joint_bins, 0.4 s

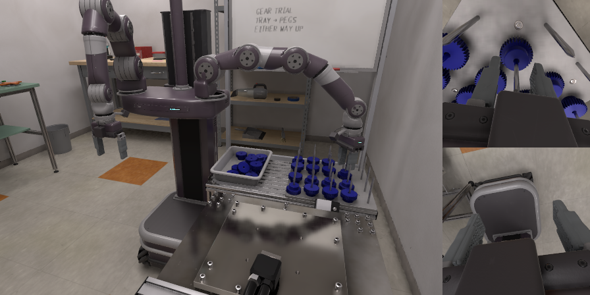R joints -17 16 43 110 0 11 16, 332 -106 131, 0 0 -100, 0 -100 0, 94. L joints 94 74 7 52 1 46 30, 22 729 58, 1 2 -100, 83 56 1, 42. Torso joints 579. Base. Camera 1045 582 524, -87 -31 -39, -33 94 -2

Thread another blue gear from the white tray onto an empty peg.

128 128 128 128 128 128 128 255 126 71 146 182 128 114 110 123 128 128 128 128
